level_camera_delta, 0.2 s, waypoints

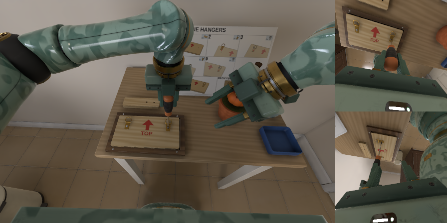R 120 282 205, -59 80 6, 24 25 -94, 56. L 2 326 277, 0 100 1, 100 0 -1, 29. Base. Head 1 54. Camera 517, 0 80 59, 100 0 0

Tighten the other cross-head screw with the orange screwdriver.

R500500500 L497504500500559501472 B500500500
